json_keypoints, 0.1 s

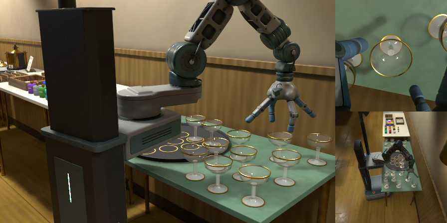R 497 -299 846, 0 0 -100, 62 79 0, 106, tips 0 -62 157, 130 0 132, 0 62 157, -130 0 132. Base. Camera -729 -753 1227, 75 61 -26, 62 -78 -2
{"arm": {"points": [497.4, -299.1, 965.8, 458.1, -348.1, 845.8, 535.9, -249.6, 845.8], "thumb": [0.0, -62.3, 157.4], "index": [130.1, 0.0, 131.9], "middle": [0.0, 62.2, 157.2], "ring": [-130.1, 0.0, 131.9]}, "base": [0.0, 0.0, 0.000]}

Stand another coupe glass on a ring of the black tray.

{"arm": {"points": [497.2, -298.5, 960.8, 457.9, -347.8, 840.9, 535.9, -249.2, 840.7], "thumb": [0.0, -62.0, 157.4], "index": [130.4, 0.0, 131.7], "middle": [0.0, 62.3, 157.1], "ring": [-130.4, 0.0, 131.7]}, "base": [0.1, 0.0, 0.000]}
